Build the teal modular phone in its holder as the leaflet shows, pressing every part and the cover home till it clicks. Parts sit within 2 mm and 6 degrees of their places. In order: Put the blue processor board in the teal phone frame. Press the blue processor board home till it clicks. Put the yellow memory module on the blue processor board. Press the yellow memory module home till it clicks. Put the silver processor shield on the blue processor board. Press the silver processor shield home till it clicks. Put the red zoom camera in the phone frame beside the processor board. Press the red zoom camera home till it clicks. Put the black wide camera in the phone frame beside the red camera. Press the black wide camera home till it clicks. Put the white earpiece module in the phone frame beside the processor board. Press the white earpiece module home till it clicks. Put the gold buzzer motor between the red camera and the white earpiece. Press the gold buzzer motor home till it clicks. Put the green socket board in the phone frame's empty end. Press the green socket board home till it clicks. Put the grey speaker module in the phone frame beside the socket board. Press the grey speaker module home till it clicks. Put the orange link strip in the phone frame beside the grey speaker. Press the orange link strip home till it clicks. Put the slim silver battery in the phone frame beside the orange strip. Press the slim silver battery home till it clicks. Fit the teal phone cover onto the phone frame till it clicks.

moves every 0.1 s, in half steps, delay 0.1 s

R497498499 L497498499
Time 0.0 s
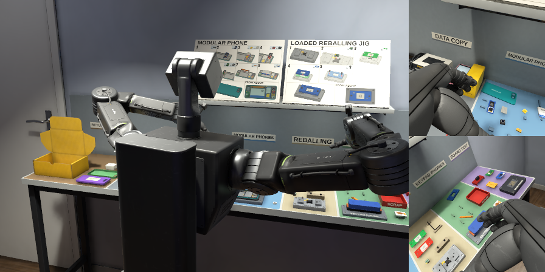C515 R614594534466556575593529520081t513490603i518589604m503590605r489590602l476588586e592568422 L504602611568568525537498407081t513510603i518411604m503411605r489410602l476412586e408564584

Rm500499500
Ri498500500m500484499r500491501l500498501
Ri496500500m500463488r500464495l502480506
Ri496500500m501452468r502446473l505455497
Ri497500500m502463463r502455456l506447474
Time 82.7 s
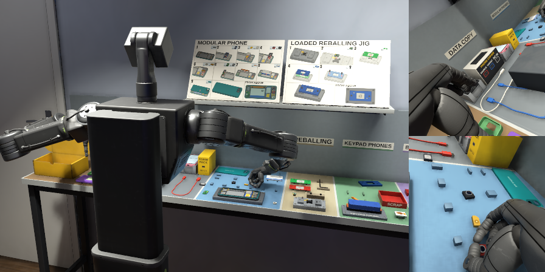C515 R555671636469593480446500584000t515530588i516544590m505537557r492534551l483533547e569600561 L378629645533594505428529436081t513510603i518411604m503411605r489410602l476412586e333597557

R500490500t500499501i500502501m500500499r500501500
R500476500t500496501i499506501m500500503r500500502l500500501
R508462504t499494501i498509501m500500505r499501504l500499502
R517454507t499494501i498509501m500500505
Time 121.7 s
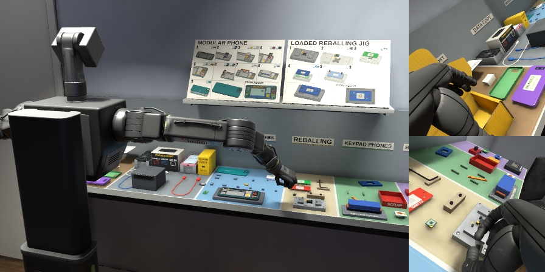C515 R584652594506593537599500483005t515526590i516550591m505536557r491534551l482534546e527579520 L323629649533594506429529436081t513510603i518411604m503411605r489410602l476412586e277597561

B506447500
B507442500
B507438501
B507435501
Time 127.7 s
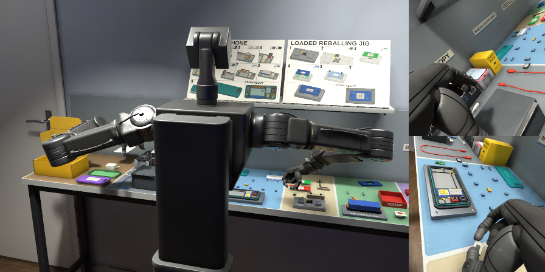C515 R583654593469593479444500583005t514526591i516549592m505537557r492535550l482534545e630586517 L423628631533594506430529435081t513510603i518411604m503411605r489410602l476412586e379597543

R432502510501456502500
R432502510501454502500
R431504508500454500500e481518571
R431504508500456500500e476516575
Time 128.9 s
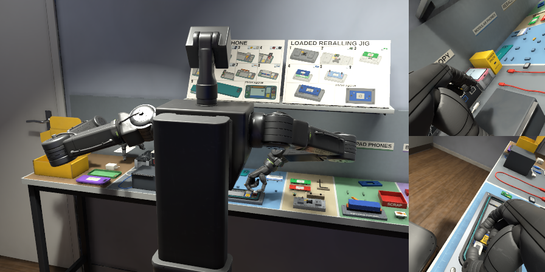C515 R551661597490593464404500528005t515526591i515549592m505537556r492535550l482534545e617598550 L423629632533594506430529435081t513510603i518411604m503411605r489410602l476412586e379597543

hold
Rm500500501r500500501
hold
hold
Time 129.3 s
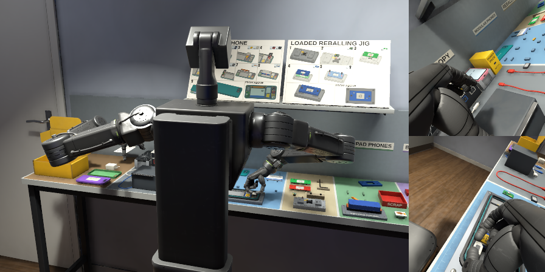C515 R550662597490593464404500527005t514526591i515550592m505537557r492535550l482534545e617599551 L423629631533594506430529435081t513510603i518411604m503411605r489410602l476412586e379597543

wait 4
R501508497
R499516496
R499520496
R501516497
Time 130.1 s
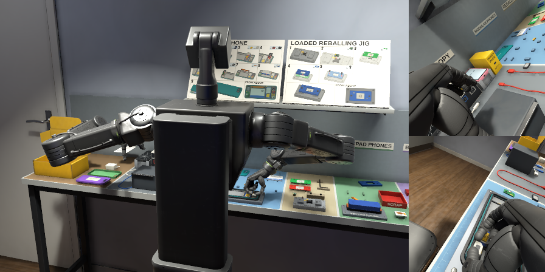C515 R550664597490593464404500527005t514526591i515550592m505537557r492535550l482534545e616600551 L423629631533594506430529435081t513510603i518411604m503411605r489410602l476412586e379597543

R501510497
hold
hold
Rt500503499
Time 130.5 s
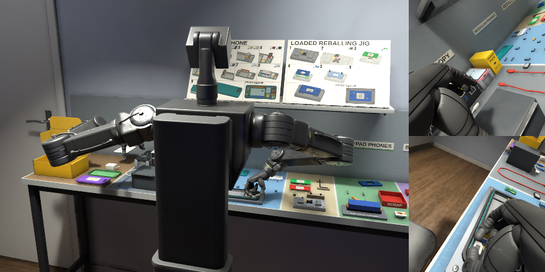C515 R550666597490593464404500527005t515526591i515550592m505537557r492535550l482534545e616601551 L423629631533594506430529435081t513510603i518411604m503411605r489410602l476412586e379597543

Rt500501500i500499500
Rt500499500i500501500
Rt500498500i500502500
Rt500497500i500503500
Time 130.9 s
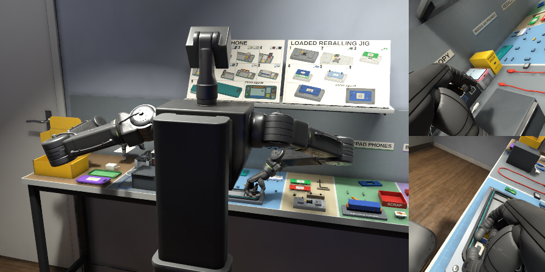C515 R550666597490593464404500527005t515526591i515550592m505537557r492535550l482534545e616601551 L423629631533594506430529435081t513510603i518411604m503411605r489410602l476412586e379597543

Rt500496500i500503500
hold
Rt500497501
Rt499497501
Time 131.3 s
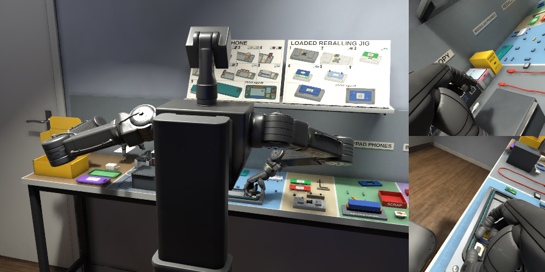C515 R550666597490593464404500527010t515523590i515553592m505537557r492535550l482534545e616601551 L423629631533594506430529435081t513510603i518411604m503411605r489410602l476412586e379597543

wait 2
R501494497t499492500i499507499m500500502r500500502l500500501
R501486497t498486500i498513499m500499504r500499502
R502480499t498482502i498517501r500499504l500500501e505486503
R504478499t499486506i498516505m500500503l500500501
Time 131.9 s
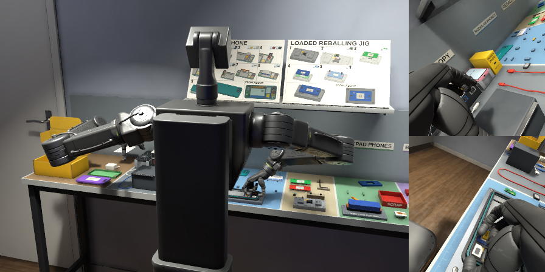C515 R550664597490593464404500527024t513512591i514562592m505537559r492534552l482534546e616601551 L423629632533594506430529435081t513510603i518411604m503411605r489410602l476412586e379597543

R511482496499498498500t500494505i499510505m500500502l500500501
R519486494498498494500r500500501l500500501
R527492493497496490500r500500501l500500501
R532496494496496489500t500501500l501499503
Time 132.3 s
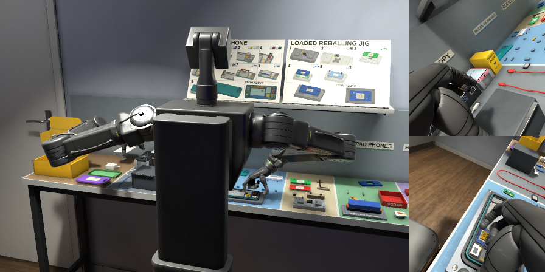C515 R552662597492593464404502527040t513503596i512574597m505537562r492534555l481534547e617598550 L423629631533594506430529435081t513510603i518411604m503411605r489410602l476412586e379597543

R532498494496496489500
R529500493497496490500
R523502494498496492500
R518504496
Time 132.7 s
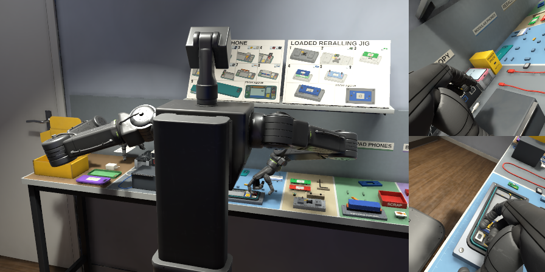C515 R558661596499592462403509524039t513504596i512574597m505537562r492534555l482533550e618596550 L423629632533594506430529435081t513510603i518411604m503411605r489410602l476412586e379597543

R510504497499498496500
hold
hold
hold
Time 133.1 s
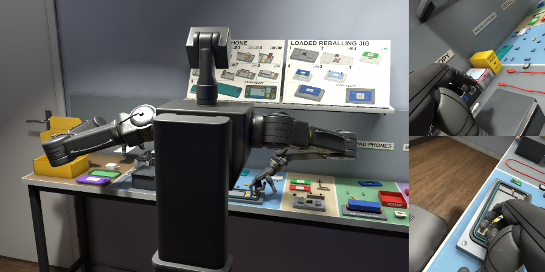C515 R559662596502592461403511523039t513504596i512574597m505537562r492534555l482533550e618596550 L423629632533594506430529435081t513510603i518411604m503411605r489410602l476412586e379597543

R500504500
R499510503
R501514502
R499514498
R501516496
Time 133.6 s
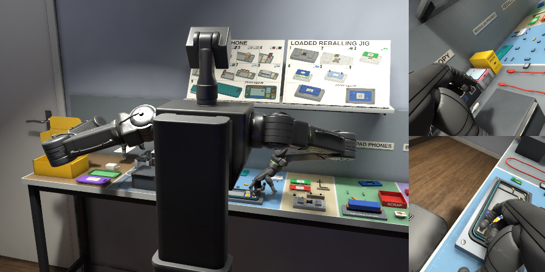C515 R559663596501592461403511523039t513504596i513574596m505537562r492534555l482533550e617597551 L423629631533594506430529435081t513510603i518411604m503411605r489410602l476412586e379597543

R503518495
Ri499502502
Ri499503503
R504514494
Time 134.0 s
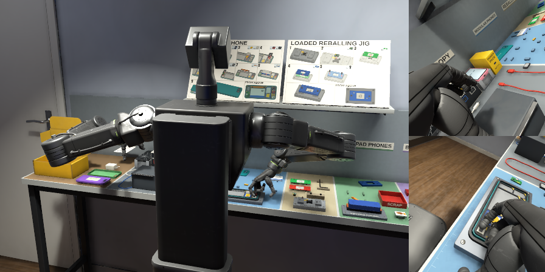C515 R559664596500592461403510523038t513504596i514573595m505537562r492534555l482533550e617597551 L423629631533594506430529435081t513510603i518411604m503411605r489410602l476412586e379597543

Ri498504503
Ri497505503
Ri497505504
Ri497506504 Li499500500m500506500r500501500
Li498500500m500528495r500517501l501507503
Ri497507503 Li496500500m501547477r501544490l503531505
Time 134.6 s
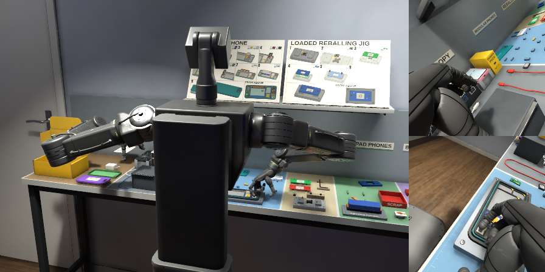C515 R559664596500592462403509523038t513504596i514572596m505537562r492534556l482533550e617598550 L423629631533594506430529435081t513510603i518411604m503411605r489410602l476412586e379597543

Ri496507502 Li496500500m502545463r502554465l506551489
Ri496508502 Lm502526466r502539456l505547465
Ll504525460
Ri496509502 Lm500502492l501506475
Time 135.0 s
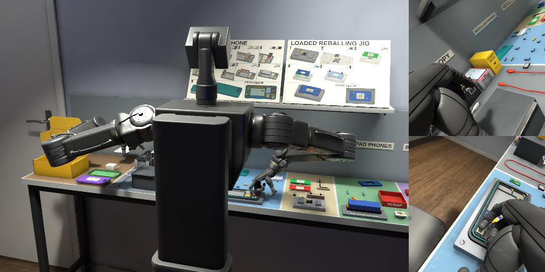C515 R559664596499592462403509523038t513504596i513573597m505537562r492534556l482533550e617598550 L423629631533594506430529435061t513510603i513412604m505462573r491465573l481462578e379597543

Lm500501495l500499491
R503514495i496509502 L506500500t500498501i500503501m500500496r500499496l500500497
R503498495i496510502 L524504503500498500500t500492501i500508499
R504476494 L544508505501496502500t500489498i500512494e494482508
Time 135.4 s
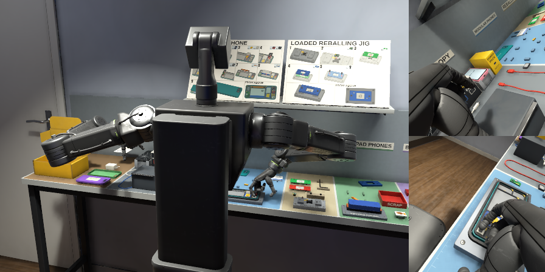C515 R559664596499592462403509523038t513504596i513573597m505537562r492534556l482533550e617597550 L423629631533594506430529435060t513510603i513413604m505464563r492467558l482467551e379597543

R508448493499502496500e515466493 L568514507503492501500t500488494i500512489r500500499e490462516
R516424493500504500500i500501499 L584518506503490503500i500510487e487438530
R539416483505514503500i502494498 L601522505503490503500i500510491e490426554
R562424476508526506500i503493498 L611526506505488503500i501510496e495418575
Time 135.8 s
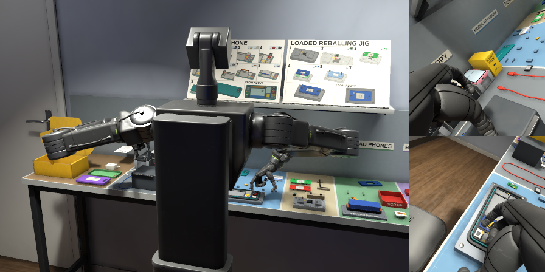C515 R560656596500592461403510524043t513504596i510582599m505537562r492534556l482533550e620593549 L433631633532595508432528432034t516493603i513429595m505463562r492466556l482467550e378591546

R577444473509534510500i502495499 L618526508505488503500t498505491i501510499e505428593
R582464473510536511500 L620526507504490501500t499500487i502512500
R579478472509534510500 L618524506504492499500t500493490i501505500
R575484473511534509500 L611522506502492499500t501489494i501505500
